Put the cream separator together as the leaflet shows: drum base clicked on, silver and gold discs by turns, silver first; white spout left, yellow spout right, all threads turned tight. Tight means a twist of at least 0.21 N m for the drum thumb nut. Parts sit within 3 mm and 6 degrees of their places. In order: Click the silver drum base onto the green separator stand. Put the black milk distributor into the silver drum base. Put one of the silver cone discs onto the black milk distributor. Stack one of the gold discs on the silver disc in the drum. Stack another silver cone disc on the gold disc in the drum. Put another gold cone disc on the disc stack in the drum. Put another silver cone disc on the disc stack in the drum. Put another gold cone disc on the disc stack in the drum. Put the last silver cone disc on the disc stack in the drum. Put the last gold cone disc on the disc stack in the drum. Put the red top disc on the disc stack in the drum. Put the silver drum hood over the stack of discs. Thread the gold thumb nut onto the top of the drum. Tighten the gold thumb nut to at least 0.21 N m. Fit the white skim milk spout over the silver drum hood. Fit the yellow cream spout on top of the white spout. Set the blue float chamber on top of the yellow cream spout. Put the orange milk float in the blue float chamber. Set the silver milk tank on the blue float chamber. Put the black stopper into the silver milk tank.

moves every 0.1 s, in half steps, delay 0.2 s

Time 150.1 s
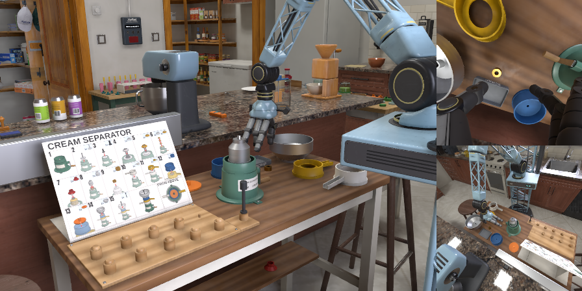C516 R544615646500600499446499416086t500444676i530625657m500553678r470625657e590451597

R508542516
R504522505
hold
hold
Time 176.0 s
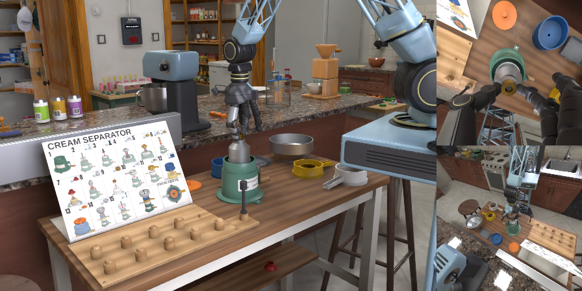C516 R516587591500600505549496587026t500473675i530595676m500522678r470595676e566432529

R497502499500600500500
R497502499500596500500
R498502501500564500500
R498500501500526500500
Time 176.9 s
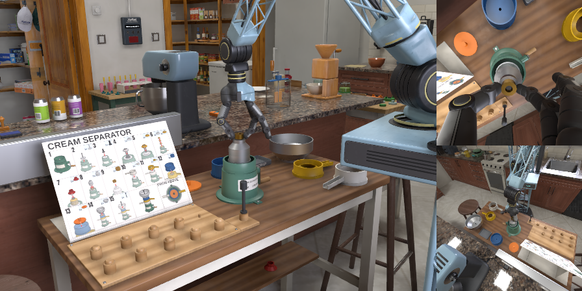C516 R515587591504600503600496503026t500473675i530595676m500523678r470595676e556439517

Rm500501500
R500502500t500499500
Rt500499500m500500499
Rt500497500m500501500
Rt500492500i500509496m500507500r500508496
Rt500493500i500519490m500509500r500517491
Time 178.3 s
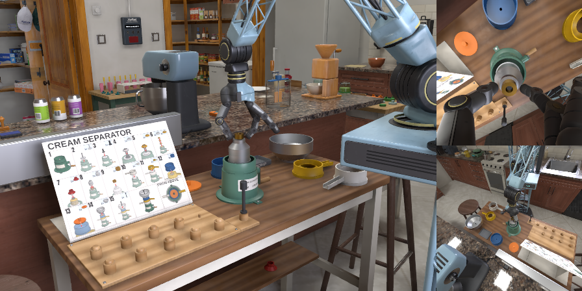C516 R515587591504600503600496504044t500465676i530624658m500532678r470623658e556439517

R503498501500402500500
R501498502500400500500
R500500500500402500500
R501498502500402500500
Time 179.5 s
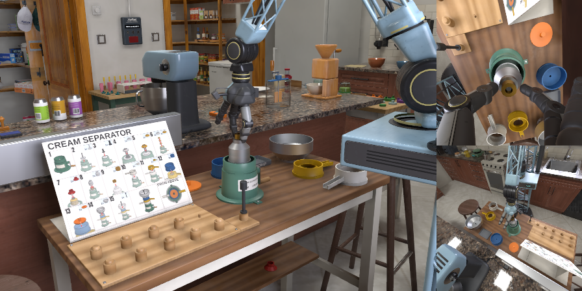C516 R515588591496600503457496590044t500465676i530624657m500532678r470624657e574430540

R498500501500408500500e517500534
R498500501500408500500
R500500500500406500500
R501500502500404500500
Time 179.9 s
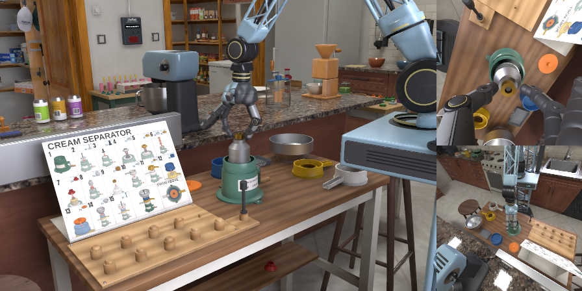C516 R515587592495600500409496541044t500465676i530624657m500532678r470624657e579429548

R500500500500402500500
R498500501500402500500
R500500500500402500500
R500500500500402500500
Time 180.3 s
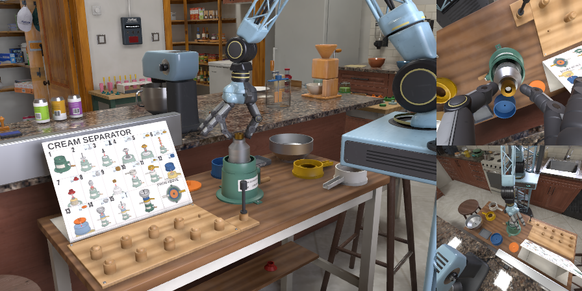C516 R515587591496600497404496471044t500465676i530624657m500532678r470624657e582430555

R499500498500400500500
R501500497499398498500
R500500500500398500500e510510528
R500500500500398500500
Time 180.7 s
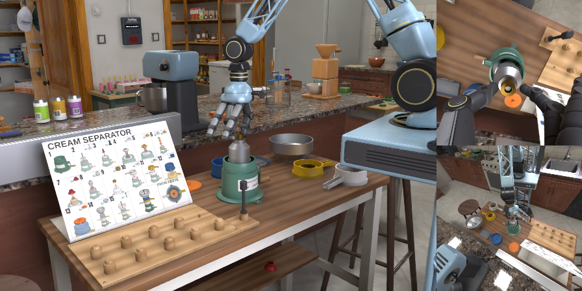C516 R515587591500600495449496414044t500465676i530624657m500532678r470624657e586431563

R499500498500396500500
R501500497500394500500
R502500499500392500500
R502500499502408499500
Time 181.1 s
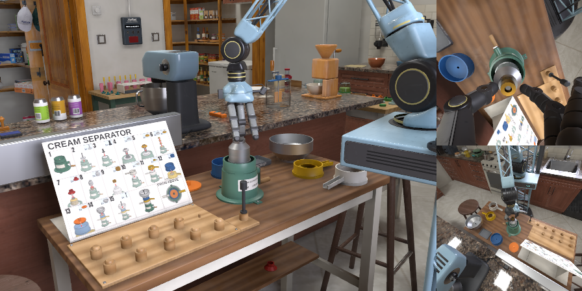C516 R515587591503600496523496403044t500465676i530624657m500532678r470624657e588433570

R500500500500450500500
hold
hold
R502500499t500501500m500499500
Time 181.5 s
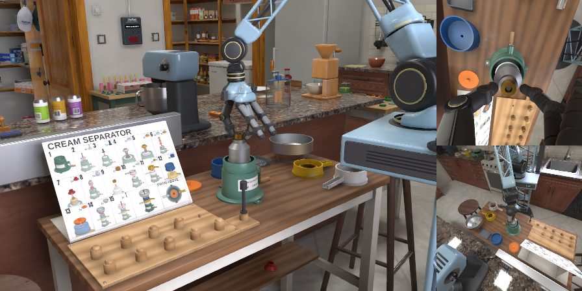C516 R515587591505600498569496428044t500465676i530624657m500532678r470624657e591435575

Rt500504500m500495500
Rt500508500m500492500
Rt500510500m500495500
Rt500505500m500495500
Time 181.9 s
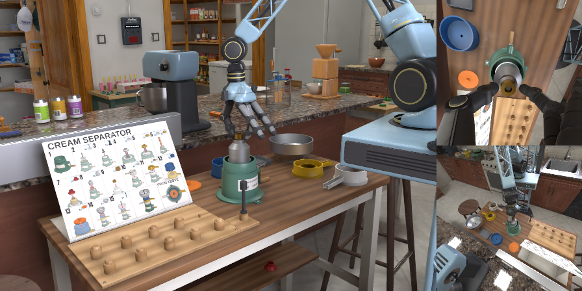C516 R515587591505600498569495428039t500467676i530624657m500530678r470624657e591435575

Rt500501500m500499500
Rt500504499i500499501m500493498r500498502
Rt500509497i500496504m500486495r500493506
Rt500514495i500492507m500479492r500493506
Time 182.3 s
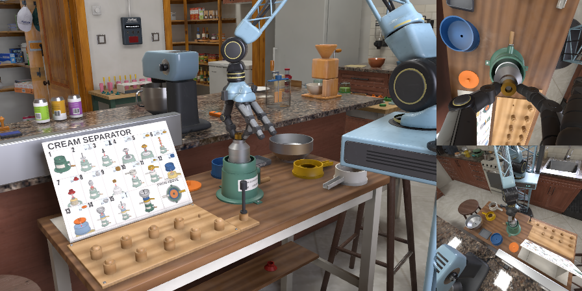C516 R515587591504600498569496427030t500472676i530624657m500525678r470624657e591435575

Rt500514495i500491507m500481493r500492506
R500500500500502500500t500515495i500492506m500480493r500492506
R500498500500536500500i500492506r500492506
R500498500500578500500i500492505r500492505
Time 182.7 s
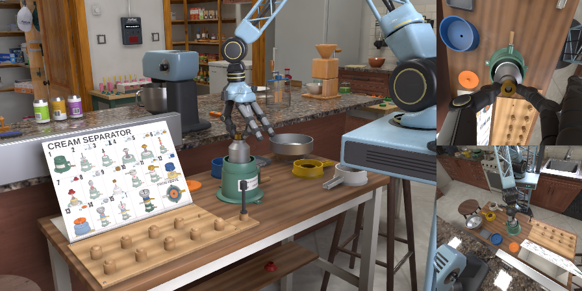C516 R515587591505600498569496427025t500473676i530616664m500521677r470616664e591435575

R500500500500602500500i500492505r500492505
R500500500500608500500i500494504r500492505
R500500500500606500500i500493504r500492505
R500500500500604500500r500492504
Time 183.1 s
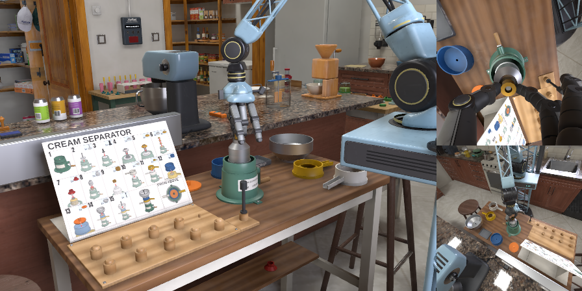C516 R515587591503600496519496402025t500473675i530606671m500521677r470607670e589434571

R500500500500604500500i500497501
R500498500500604500500i500497501
R502498499498602501500i500497501r500496501
R502500499498600501500i500495502
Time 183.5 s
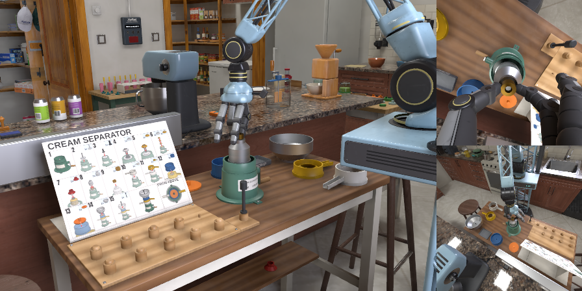C516 R515588591499600496444496417025t500473676i530601674m500521677r470598675e586432565

R502500499500598500500
R502500499500598500500e478494457
R501500497500598500500
R501500497500596500500
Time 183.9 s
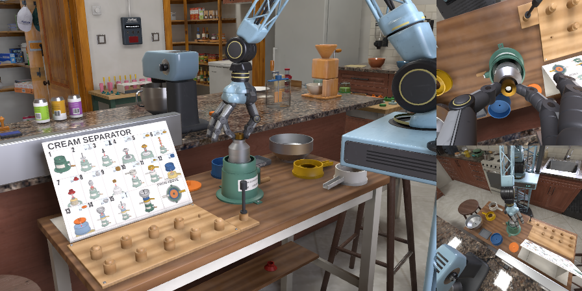C516 R515588592496600497403496476025t500473675i530596675m500522677r470594676e583430558

R501500497500594500500
R501500497500594500500
R501500497500594500500
R499500498500594500500
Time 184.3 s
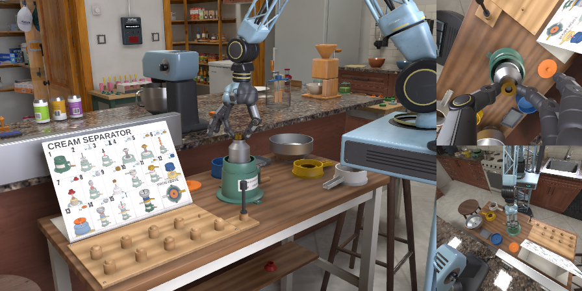C516 R515588592495600500407495538025t500473675i530596676m500522678r470594676e579429549

R499500498498594501500
R499500496498594501500
R499500496499592498500
R499500496499592498500
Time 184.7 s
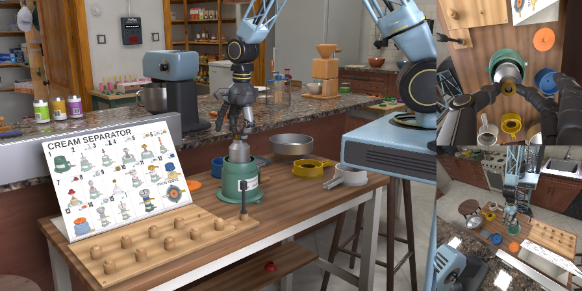C516 R515588592496600503453496588025t500473675i530596676m500522678r470594676e575430541

R499500496500594500500
R499500496500596500500
R499502496500596500500
R499502496499598498500e461520452
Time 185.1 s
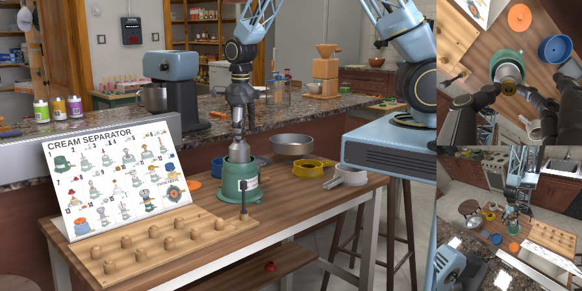C516 R516588592499600505529496595025t500474675i530596676m500522678r470594676e569431533

R499500498499598498500
R497502499500598500500
R497502499500600500500
R499502498500590500500
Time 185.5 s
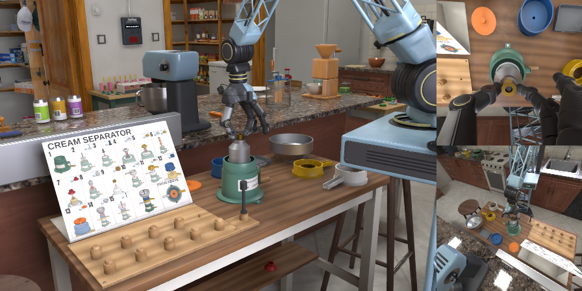C516 R516588591502600504580495559025t500474675i530596676m500522678r470594676e562435524

R497502499500552500500
hold
hold
Rt500512496i500499501m500481493
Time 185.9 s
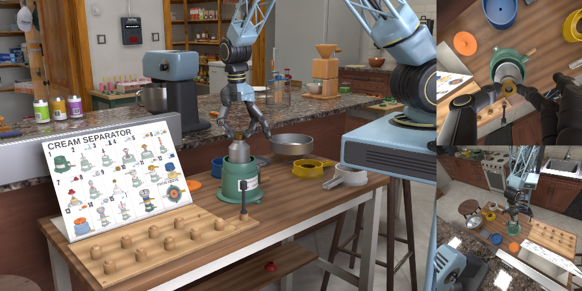C516 R515588591504600503600496503025t500474675i530596676m500522678r470594676e556439517

Rt500505498i500499500m500491497
Rt500499500i500500499m500499500
Ri500501500m500501500
Rt500499500i500501500
Rt500499500
Rt500498500i500503498m500502500r500504498
Rt500493500i500508496m500506500r500509496
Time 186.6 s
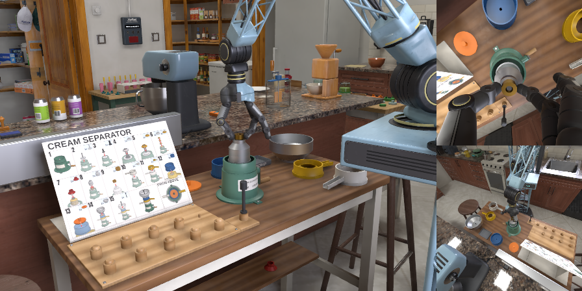C516 R515588591504600503600496504029t500473675i530596675m500524678r470594676e556439517

Rt500492500i500517490m500509500r500519490
Rt500495500i500516490m500506500r500517490
Ri500516489r500516490
Ri500512491r500512491
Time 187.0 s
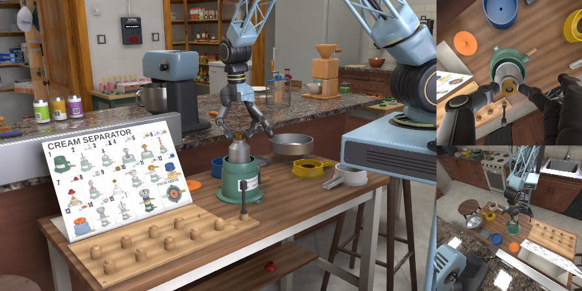C516 R515588591504600503600496504041t500466676i530607670m500531678r470607670e556439517

Ri500509493r500510493
Ri500506495r500506495
Ri500504497
R502500499500472500500
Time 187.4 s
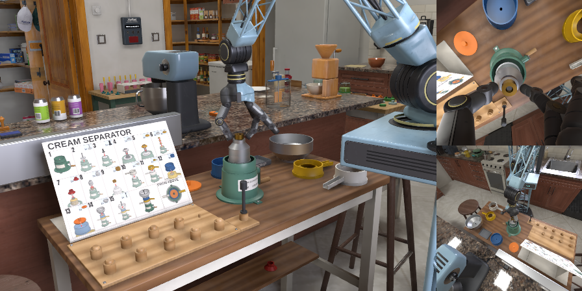C516 R515588591504600503600496504044t500465676i530621659m500532678r470623659e556439517

R502500499500430500500
R503498501500406500500
R503498503500400500500
R501498502500400500500
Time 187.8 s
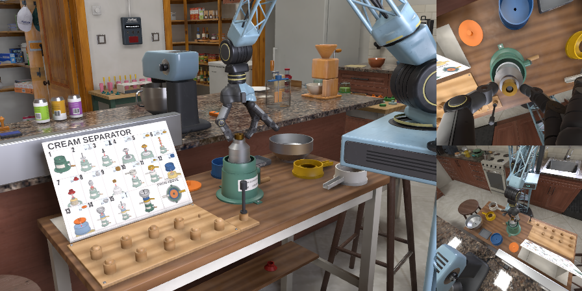C516 R515588591504600504596495527044t500465676i530625657m500532678r470624657e558437520

R501498502500402500500
R501498502500404500500
R500500500500404500500
R501500502500404500500
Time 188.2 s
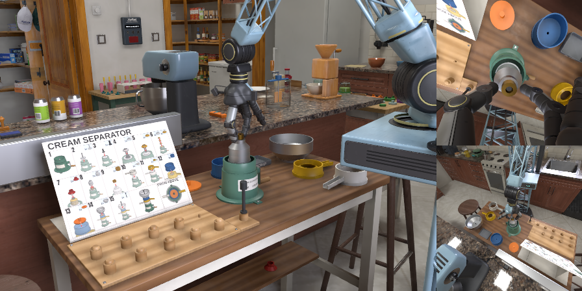C516 R516588591500600505545495589044t500465676i530625657m500532678r470624657e566433528

R501500502500406500500
R501498502501408502500
R500500500498408501500e524494536
R500498500498408501500
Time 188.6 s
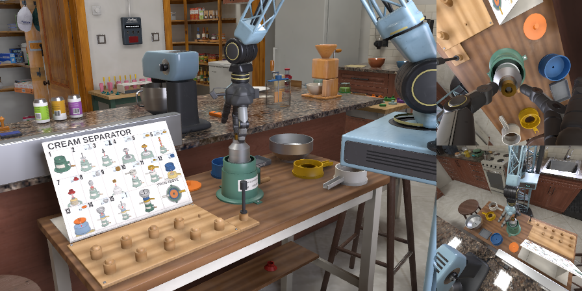C516 R515588592497600504476495597044t500465676i530625657m500532678r470624657e572430537

R498500501500408500500
R501500502500408500500
R500500500500406500500
R498498501500404500500
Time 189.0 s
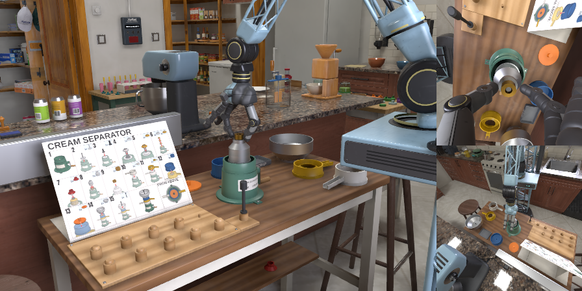C516 R515588592495600501420496560044t500465676i530625657m500532678r470624657e577429545

R500498500500404500500
R500500500500404500500
R498500501500402500500
R498500501500400500500
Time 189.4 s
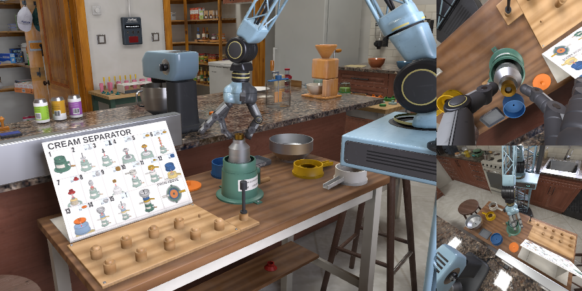C516 R515588591496600498400496493044t500465676i530625657m500532678r470624657e581430553

R500500500500400500500
R502500499500400500500
R501500497500400500500
R499500498500398500500
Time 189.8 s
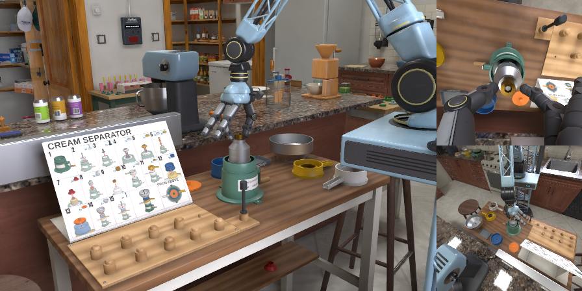C516 R515588591498600496425496434044t500465676i530625657m500532678r470624657e585431561

R500500500500396500500
R500500500500396500500
R500500500500426500500e504506518
R500500500500468500500
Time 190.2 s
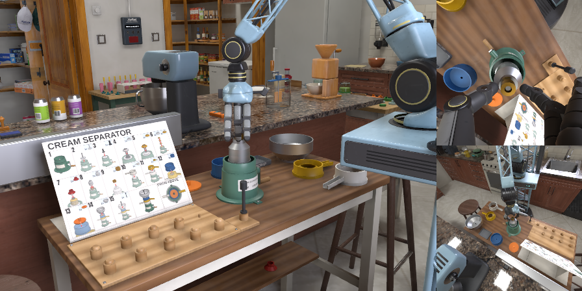C516 R515587591502600496491496400044t500465676i530625657m500532678r470624657e588433569

hold
hold
Rm500499500
Rt500504500m500496500
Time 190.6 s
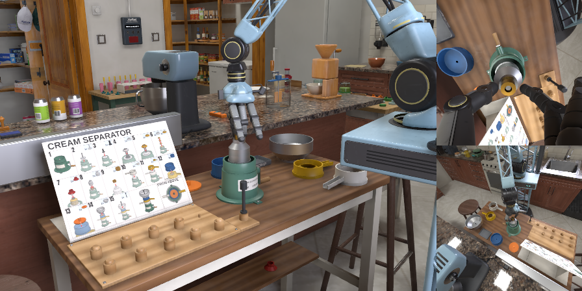C516 R515588591503600496525496403044t500465676i530625657m500532678r470624657e589434571

Rt500507500m500492500
Rt500510500m500490500
Rt500501500m500498499
Rt500509497i500497503m500485495r500498501
Rt500521492i500494505m500469486r500495504
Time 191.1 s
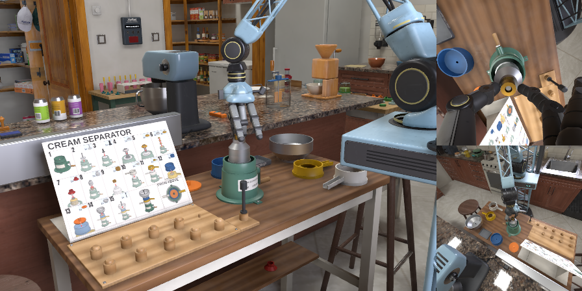C516 R515588591503600496524496403032t500471676i530625657m500526678r470624657e589434571

Rt500532485i500493506m500455475r500492506
Ri500492506r500492506
R500500500500530500500t500533485i500492506m500456475r500492506
R500500500500574500500t500532486i500492506r500492505
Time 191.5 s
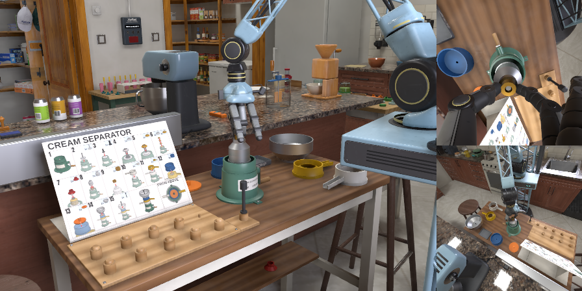C516 R515588591503600496524496403025t500473675i530620661m500521676r470620661e589434571

R500498500500600500500i500492505r500492505
R500498500500604500500i500492505r500492505
R500498500500602500500i500492505r500492505
R500498500500602500500i500492505r500492505
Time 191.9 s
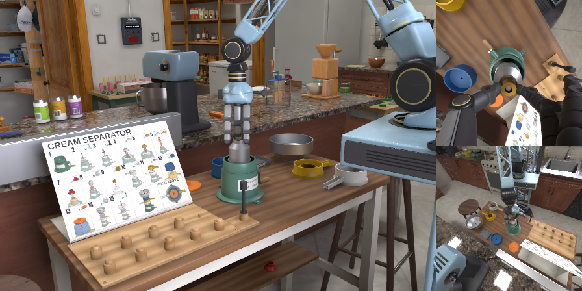C516 R515588591501600495480496402024t500474675i530611668m500521676r470610668e587433567

R500498500500600500500i500493504r500492504
R501498497500598500500i500496502r500492504
R501500497500598500500
R499500498500598500500i500498501
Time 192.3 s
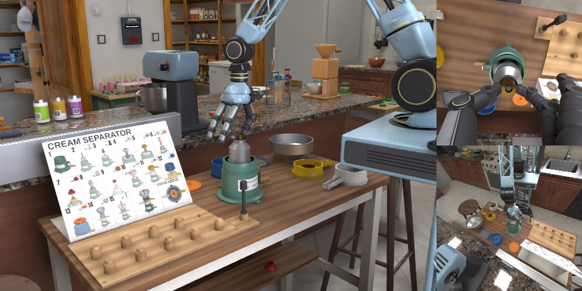C516 R515588592498600496419496442024t500474675i530601674m500521676r470601673e584431560

R499498498500596500500
R499498498500594500500
R499500498500594500500
R499500498500594500500
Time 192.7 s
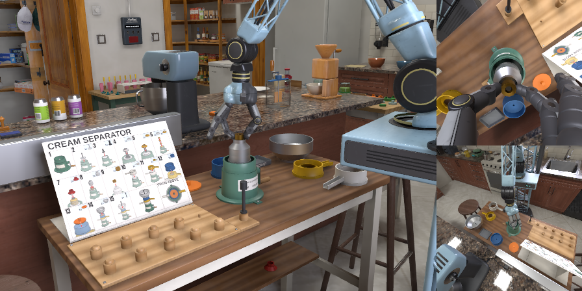C516 R515588592496600498401496510024t500474675i530598675m500521677r470595676e581430553

R499500498500592500500
R499500498500592500500
R499500498500592500500
R499500498500592500500e470506453
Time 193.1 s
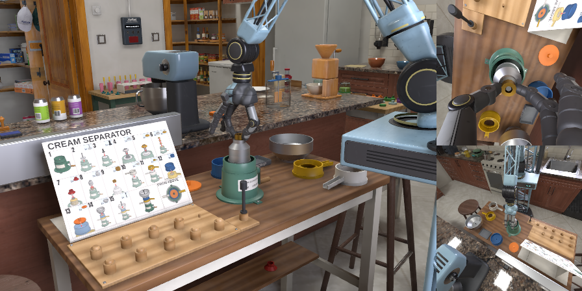C516 R515588592495600502430496571024t500474675i530598675m500521677r470595676e577429545

R499500498498594501500
R499500496498592501500
R499500498499582498500
R497500499499570498500
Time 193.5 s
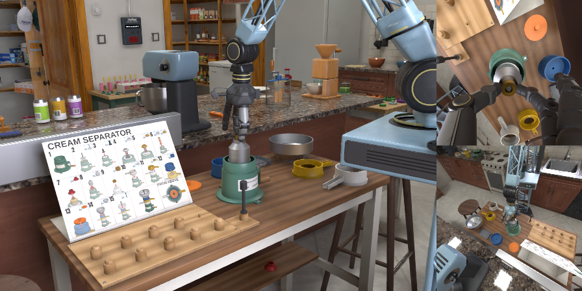C516 R516588592497600504482495598024t500474675i530598675m500522677r470595676e571430536

R497500499500562500500
R499500498500562500500t500530487i500499500m500454474
R501500497499562498500
R499502498499562498500
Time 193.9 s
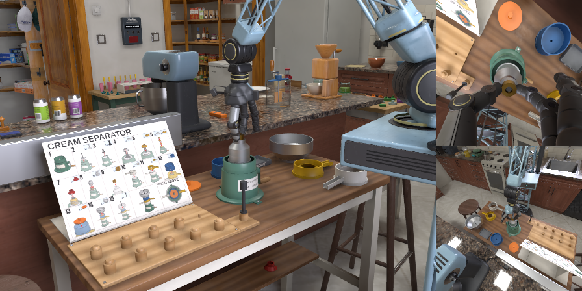C516 R515588592499600505544496590024t500475674i530598675m500522677r470595676e567432530

R499502498498562501500i500498501
R499500498498560501500
R499502498500542500500
hold
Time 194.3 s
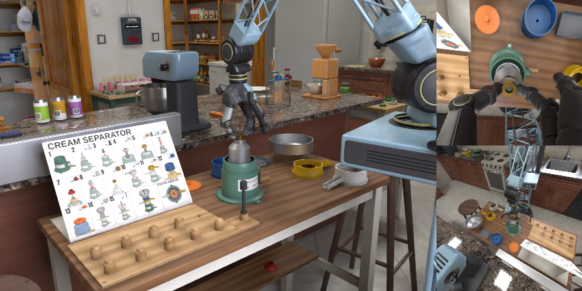C516 R515588591502600505579496561024t500475674i530597676m500522677r470595676e562435524

hold
hold
R499500498500522500500
R499500498498542501500
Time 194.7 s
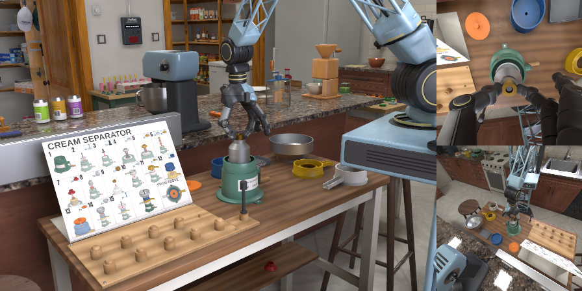C516 R515588591503600504589496546024t500475674i530595677m500522677r470595676e560436522

R499502498498550501500
R500500500500546500500m500453472
R499502503500530500500
hold
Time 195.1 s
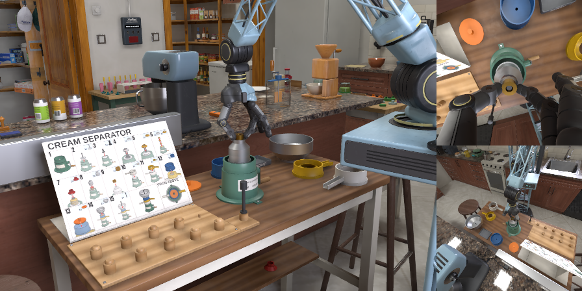C516 R516588591504600503597496525024t500475674i530595677m500522677r470595676e558437520

hold
Rt500522491m500463481
Rt500508497m500486495
Rt500499500m500500501
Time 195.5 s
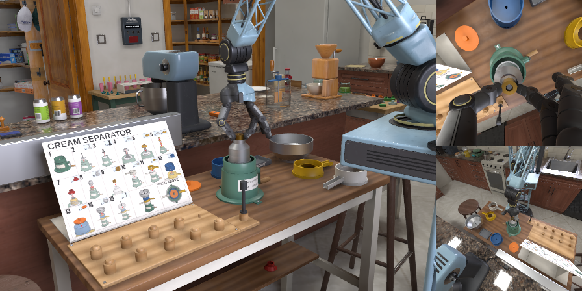C516 R515588590505600503599495513024t500475674i530595677m500522677r470595676e557438518

Rm500501500
Rt500499500
Rm500500499
R501500502t500498500m500502500
Rt500492500i500510495m500508500r500510495
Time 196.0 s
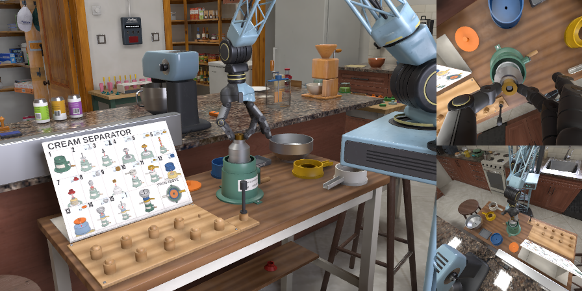C516 R515588591504600503599496512028t500473675i530595677m500525678r470595676e557438518

Rt500486501i500517491m500513500r500519489
Rt500485501i500521487m500513500r500520488
Rt500490501i500519487m500509500r500518488
Ri500511492r500512491
